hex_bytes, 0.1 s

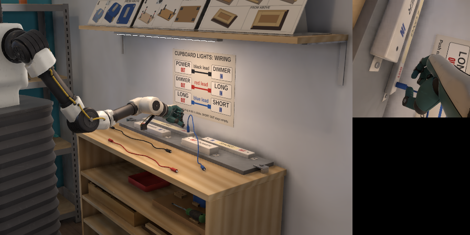R 39 500 1916, 85 53 6, -8 0 100, 11, tips 17 29 106, 18 66 108, 7 44 74, -10 40 66, -22 39 60. Base. Camera 568, 0 24 97, 100 0 0

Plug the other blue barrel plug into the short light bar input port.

81D7A976184080E83ADD8800800800800800800800800800800800800800800800800800800
